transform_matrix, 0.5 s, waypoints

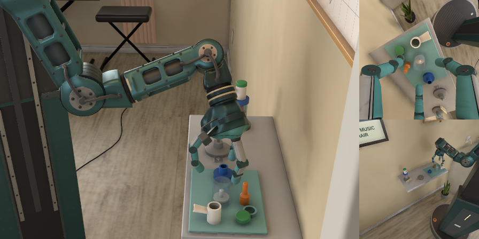R 275 358 107, 0 0 -100, -100 -3 0, 80, tips 0 -48 153, 42 24 153, -42 24 153. Base. Camera 978 -117 702, -77 40 -49, 47 88 -1
matrix: 0.030 -1.000 -0.004 0.275 -1.000 -0.030 -0.001 0.358 0.001 0.004 -1.000 0.107; gripper: 0.080; thumb: 0.000 -0.048 0.153; index: 0.042 0.024 0.153; middle: -0.042 0.024 0.153
base: 0.000 0.000 0.000

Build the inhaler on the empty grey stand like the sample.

matrix: 0.030 -1.000 0.001 0.272 -1.000 -0.030 -0.001 0.358 0.001 -0.001 -1.000 0.108; index: 0.042 0.024 0.152
base: -0.001 0.000 -0.004
